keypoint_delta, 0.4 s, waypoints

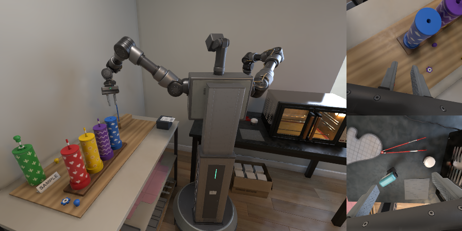R 676 418 1488, 0 100 0, 100 0 -3, 110. L -427 405 1054, 16 91 -37, -87 -4 -48, 28. Base. Camera 1532, 0 43 90, 100 0 0

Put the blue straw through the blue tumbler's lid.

R500500500 L469489568541506520511505553 B500500500
